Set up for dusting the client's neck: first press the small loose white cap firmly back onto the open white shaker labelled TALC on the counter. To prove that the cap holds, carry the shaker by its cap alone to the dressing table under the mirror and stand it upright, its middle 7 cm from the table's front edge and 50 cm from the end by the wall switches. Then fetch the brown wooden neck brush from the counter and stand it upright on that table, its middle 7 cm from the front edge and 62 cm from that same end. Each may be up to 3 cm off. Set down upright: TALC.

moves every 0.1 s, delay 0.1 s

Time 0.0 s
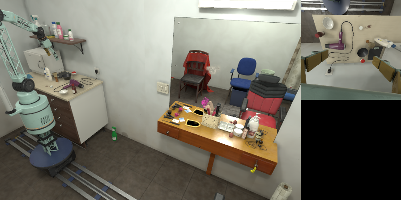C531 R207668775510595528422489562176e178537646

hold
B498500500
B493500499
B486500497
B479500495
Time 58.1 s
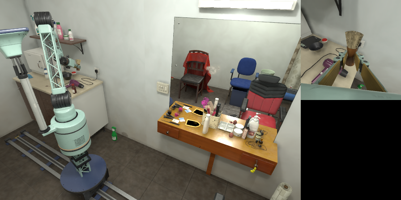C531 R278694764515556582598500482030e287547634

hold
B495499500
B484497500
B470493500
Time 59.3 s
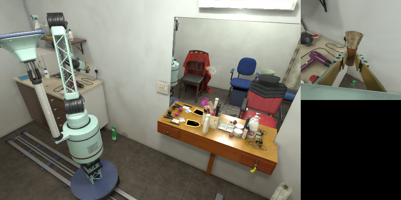C531 R315694740514556582599500483030e322547612

B484497500
hold
hold
hold
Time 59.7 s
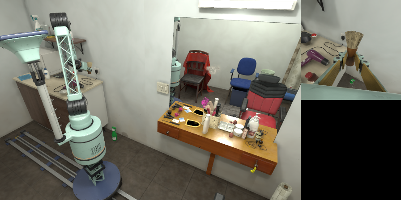C531 R320694738514556582599500483030e330547608

hold
hold
hold
R508500497499500500500
R518500494
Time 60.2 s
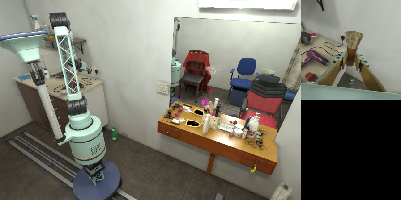C531 R320694738514556582599500483030e329547608

R536500490498501501500
R551501487496502501500
R561504485495504501500
R565506485496505500500
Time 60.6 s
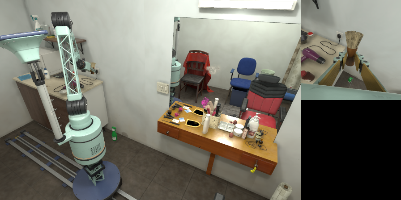C531 R333694734514558580598501482030e336545604

R566508487497506499500
R567509488498507499500
R567510490498508500500
R567511490498508499500
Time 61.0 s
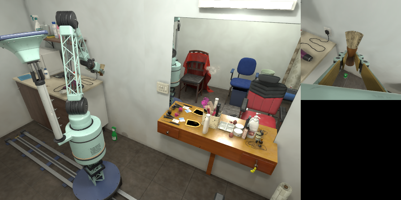C531 R361697728517562576597501477030e348544601

R567511490498508499500
R566511491498508499500
R567512491498508499500
R567512490498508499500
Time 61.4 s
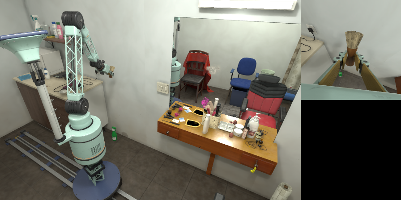C531 R389702723523565573595502469030e358545603

R566512487499508498500
R565512485500508498500
R564512482501508498500
R564513478500507498500
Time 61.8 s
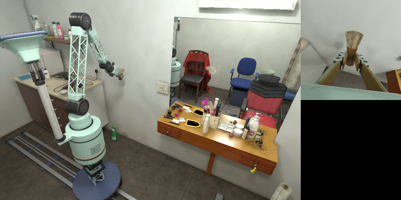C531 R416707717529566570592502461030e370547607

R562514475501507497500
R561514473501507497500
R560514470502507496500
R559514468502507496500
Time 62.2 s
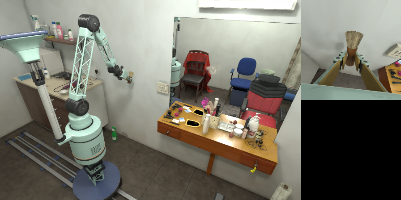C531 R442713707535564568589501454030e385551608

R558515466502507496500
R557515465502506497500
R556515464502506497500
R555515462503506496500
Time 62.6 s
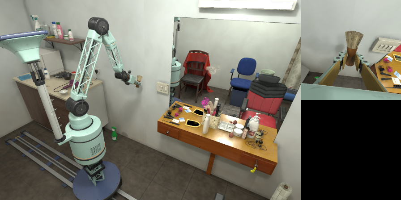C531 R466719692542561568585500448030e403556608

R553514461503506496500
R553515459503506496500
R551515459503505496500
R551515458504505495500
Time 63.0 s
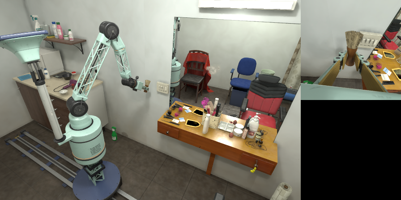C531 R488725675548556568582499443030e423563602

R550515457504505495500
R549515456504505496500
R548516455504505496500
R547515454504504496500
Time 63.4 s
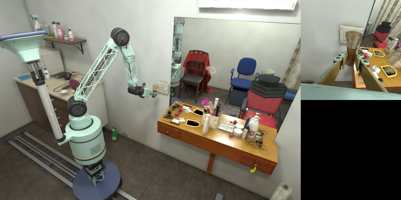C531 R509731657555549568578498438030e444574592

R547516454504504496500
R547515454505504496500
R547515454505505495500
R546515454504505495500
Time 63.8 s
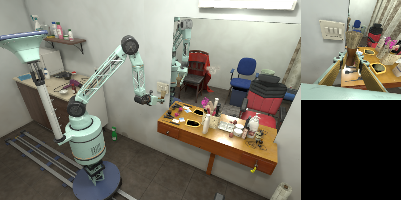C531 R529738637560542568576498435030e463586577

R546515453504504496500
R547516453504504496500
R546516453504504496500
R546515454504505496500
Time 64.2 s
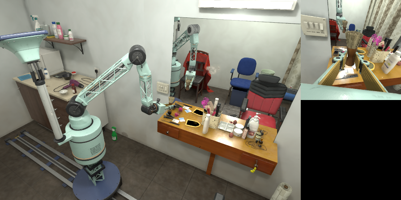C531 R549744618565534568573498431030e476599560

R546515454504505496500
R547515455504505496500
R548516455504505496500
R548516456504505497500
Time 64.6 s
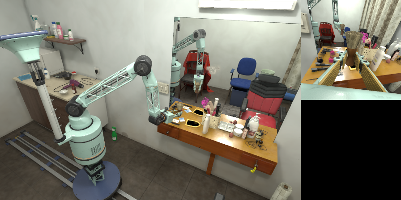C531 R568751598570526567569499428030e486613543

R550517458503505497500
R550518460502504498500
R551519461501504498500
R552519461501504498500
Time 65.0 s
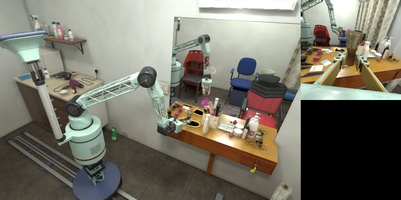C531 R589759580573520566567500426030e493629530

R553519464
R553520465500504500500
R553520467500505500500
R551520470499505500500
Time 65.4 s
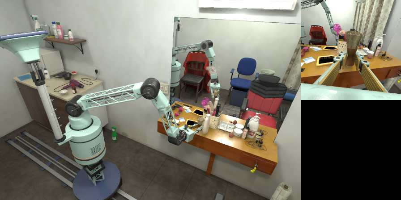C531 R611767564573518565566500425030e498646520

R542516477
R531511483
R519506490
R512503496
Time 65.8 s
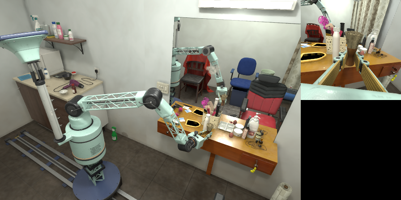C531 R628774552575518564565500424030e502661514

R506501499
R503500500
R501500500
hold
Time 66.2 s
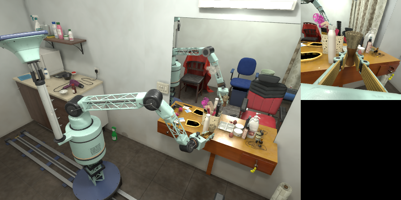C531 R632775551576518562563500423030e502663515

hold
hold
R506502505
R512504510
R523509519
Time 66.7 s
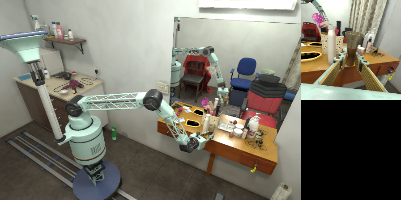C531 R633776551576518562563500423030e503663515

R530511525
R536514531500502500500
R537513531
R535514530
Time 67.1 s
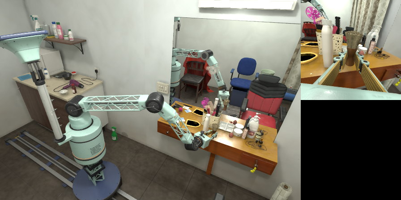C531 R644780561575519563565500424030e506674522

R531515526
R523518519
R514521512
R505519505
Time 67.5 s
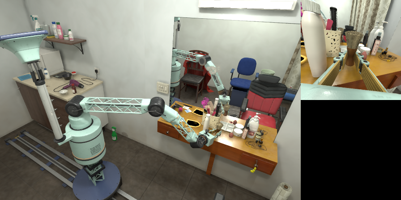C531 R657787572575519563564500423030e509689531

R501513502
R500506500
hold
hold
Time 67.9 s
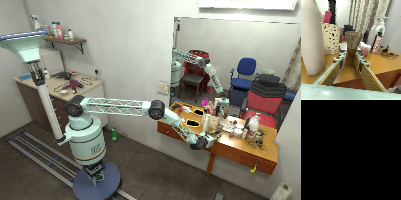C531 R659793573577518562563500422030e510696532

R500500501
hold
hold
R501500500
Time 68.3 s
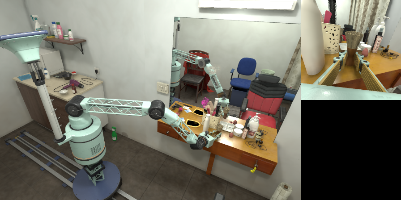C531 R659793573577518562563500422030e510695532

hold
hold
hold
R500500500500500500529
hold
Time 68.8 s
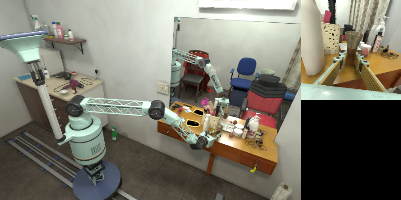C531 R659793573577518562563500422030e510696532

hold
hold
hold
hold
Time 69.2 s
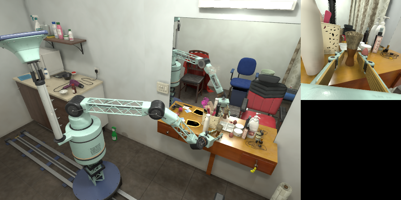C531 R659793573577518562563500422060e510696532

R497499498
R492496494
R484490486
R474484479
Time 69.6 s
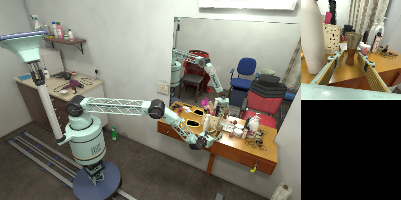C531 R657792571577518561562500422059e510694532

R467477474
R466471472
R468468473
R470466475
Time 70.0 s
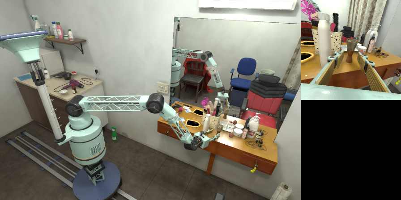C531 R643782561578518560561500421059e507676524

R476470480
R483479487
R492490493
R497496497
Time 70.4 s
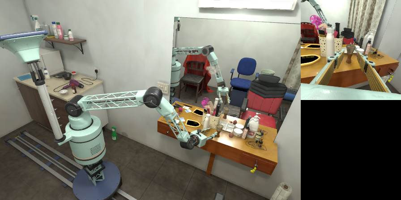C531 R634771553577519560562500421059e502660518

hold
hold
hold
hold
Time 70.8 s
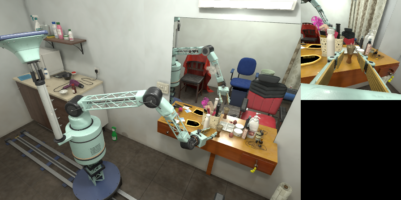C531 R634771553577518562563500422059e502659517

hold
R500499499
hold
hold
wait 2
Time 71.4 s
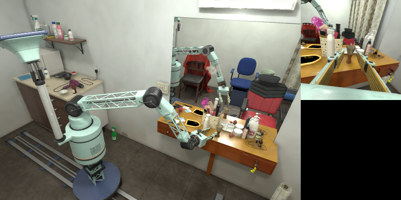C531 R634770553577518562563500422059e502659517

hold
hold
hold
hold
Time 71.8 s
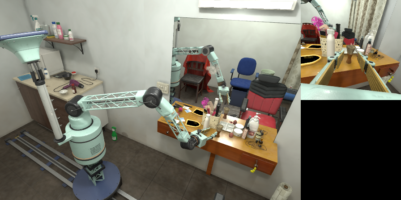C531 R634770553577518562563500422059e502659517

hold
hold
hold
hold
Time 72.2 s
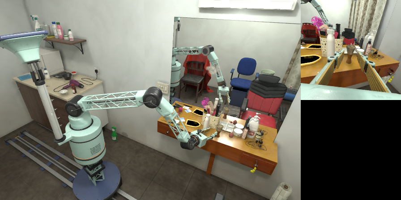C531 R634770553577518562563500422059e502659517

done
